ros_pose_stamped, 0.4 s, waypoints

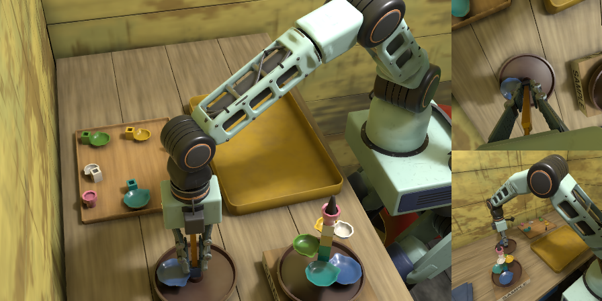R 538 242 861, 0 0 -100, -100 8 0, 18. Base. Camera 640 933 1746, -17 -73 -66, -97 23 0
pose: {position: {x: 0.5376, y: 0.2424, z: 0.8612}, orientation: {x: -0.679, y: 0.734, z: 0.001, w: 0.003}}
gripper: {position: 0.0183}
base: {forward: 0.0000, left: 0.0000, turn_left: 0.000}

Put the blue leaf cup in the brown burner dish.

pose: {position: {x: 0.5375, y: 0.2424, z: 0.8614}, orientation: {x: -0.679, y: 0.734, z: 0.001, w: 0.003}}
gripper: {position: 0.0335}
base: {forward: -0.0002, left: 0.0002, turn_left: 0.000}
